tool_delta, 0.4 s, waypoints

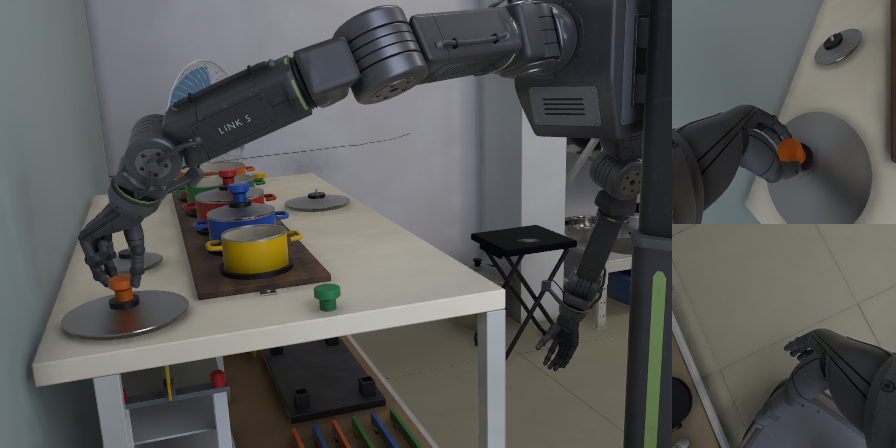R 467 736 1538, -70 63 -34, 40 73 55, 81, tips 13 -10 103, 18 89 104, 3 90 105, -11 90 102, -24 88 86. L -306 271 871, 0 100 0, 90 0 -44, 29, tips 13 -18 104, 20 -59 105, 4 -59 105, -8 -35 48, -18 -34 44. Base. Camera 1177, -1 24 97, 100 6 0

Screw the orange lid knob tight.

R500499500i500500500r500500500 L499501501499501465506t499503500i500496500m500496500r500501500l500500500 B500500500
